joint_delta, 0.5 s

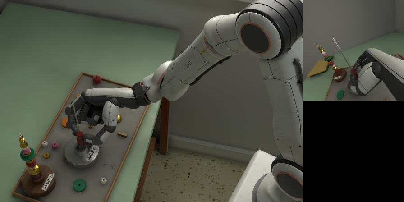R joints 12 22 131 95 59 -101, 600 125 89, 10 82 -57, 99 -10 2, 5, tips 25 48 155, 25 85 157, 9 64 89, -14 61 79, -31 59 72. Torso joints 464. Base. Camera 102 588 1144, 30 -51 -80, -86 -52 0

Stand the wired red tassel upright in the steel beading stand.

R495507494494498513495t501505498i500495498m500500500r499500500l501500500 B500500500
